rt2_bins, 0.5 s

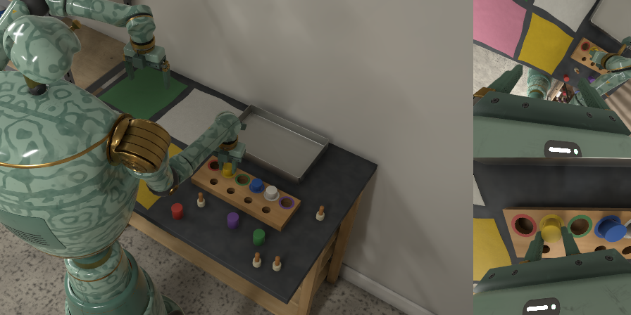R 432 -281 58, 0 0 -100, 1 -100 0, 35. L 410 -39 389, 0 0 -100, 0 -100 0, 110. Base. Camera -640 -722 1413, 62 24 -75, 36 -93 0

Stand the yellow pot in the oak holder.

0 129 128 125 128 128 128 214 128 128 128 128 128 128 0 128 128 128
